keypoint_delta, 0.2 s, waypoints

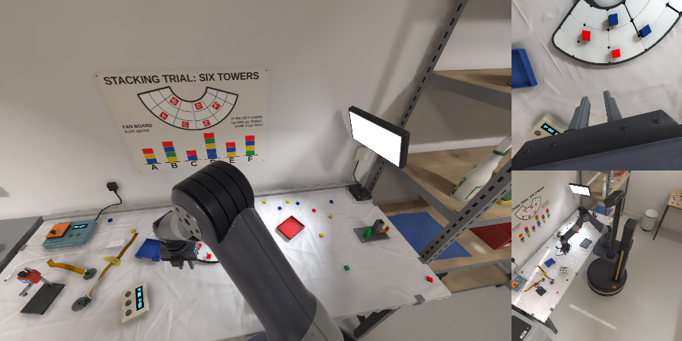R -241 688 343, 0 100 1, 100 0 2, 28. Base. Head -8 38. Camera 758, 0 62 79, 100 0 0

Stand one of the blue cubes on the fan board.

R461500461498500493498500503 B500500500
